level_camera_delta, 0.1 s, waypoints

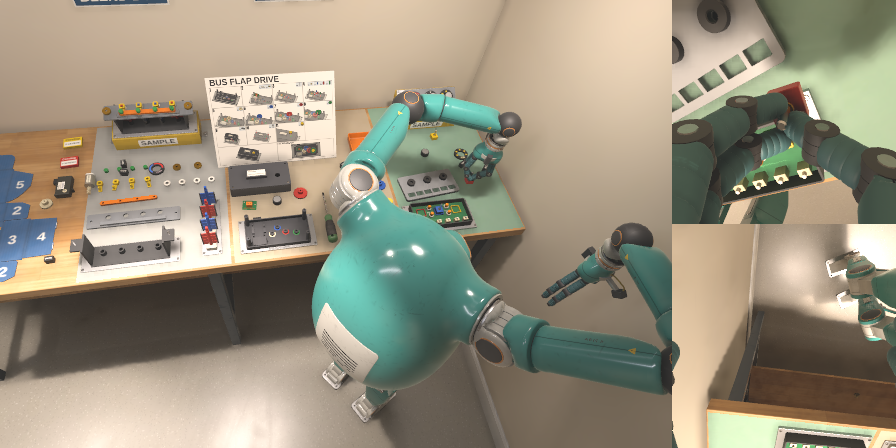R 676 972 480, 0 100 0, -93 0 -38, 126, tips 0 -75 146, 12 74 147, -12 74 147. L 541 1104 947, -12 99 0, 95 12 -28, 0, tips 0 8 145, 12 -6 147, -12 -2 145. Base. Camera 1217, 7 83 55, 100 -8 0

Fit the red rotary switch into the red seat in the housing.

R500500500501501500500 L420500450499500501500t500494497i500508497m500501500 B500500500
